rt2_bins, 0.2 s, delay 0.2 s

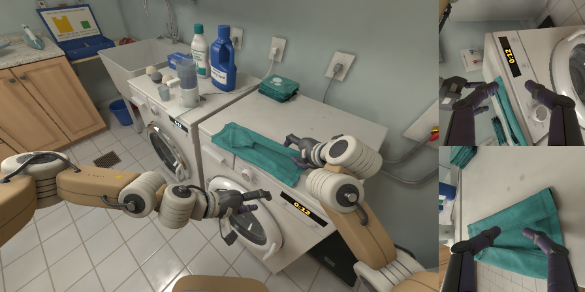R 500 -210 54, 69 13 -71, -57 -50 -65, 35, tips 0 -26 146, 0 25 147. L 333 -95 24, 30 -82 -48, -7 49 -87, 42, tips 0 29 146, 0 -29 146. Base. Head 3 46. Camera 105 4 479, 69 4 -72, 5 -100 0

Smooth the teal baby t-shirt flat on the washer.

0 128 128 128 128 128 128 184 128 128 128 128 128 128 130 120 124 114 137 146 171 128 128 128 128 128 128 128 128 128 128 128
